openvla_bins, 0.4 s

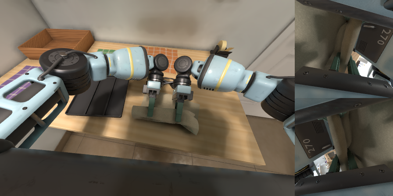R 117 80 411, -15 99 -8, 9 9 99, 22. L 13 63 424, -15 99 -9, -10 -10 -99, 22. Base. Head 5 55. Camera 429, 0 -57 -82

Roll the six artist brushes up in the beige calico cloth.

128 128 128 128 128 127 36 128 128 128 137 128 127 111 128 128 128 128 128
